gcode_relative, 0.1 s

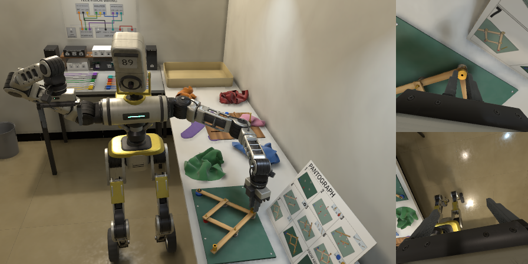R 331 -268 421, 0 0 -100, 0 -100 0, 110. L 514 443 65, 0 0 -100, 97 25 0, 20. Base. Camera 1415 -52 999, -83 22 -51, 23 97 5

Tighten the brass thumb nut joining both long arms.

T2 G91 G1 X-0.3 Y0.2 Z-0.2 A0.0 B0.0 C12.4 S13.4
